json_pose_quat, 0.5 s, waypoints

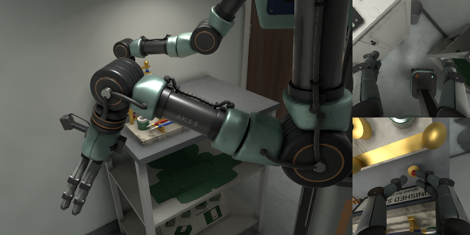R 565 -319 68, 0 0 -100, 85 53 0, 16, tips 0 -17 144, 12 16 145, -12 17 146. L 431 241 172, 42 0 -91, 0 -100 0, 126, tips 0 75 145, 12 -74 147, -12 -74 147. Base. Camera 138 626 534, 23 -86 -46, -97 -22 -6
{"right": {"position": [0.565, -0.319, 0.068], "rotation": [0.002, -0.486, -0.874, 0.001], "gripper": 0.016, "thumb": [0.000, -0.017, 0.144], "index": [0.012, 0.016, 0.145], "middle": [-0.012, 0.017, 0.146]}, "left": {"position": [0.431, 0.241, 0.172], "rotation": [0.001, 0.977, 0.000, 0.215], "gripper": 0.126, "thumb": [0.000, 0.075, 0.145], "index": [0.012, -0.074, 0.147], "middle": [-0.012, -0.074, 0.147]}, "base": [0.000, 0.000, 0.000]}

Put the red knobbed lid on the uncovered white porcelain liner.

{"right": {"position": [0.572, -0.322, 0.049], "rotation": [0.001, -0.490, -0.872, 0.002], "gripper": 0.022, "thumb": [0.000, -0.020, 0.145], "index": [0.012, 0.019, 0.146], "middle": [-0.012, 0.019, 0.147]}, "left": {"rotation": [0.002, 0.977, 0.000, 0.215]}}
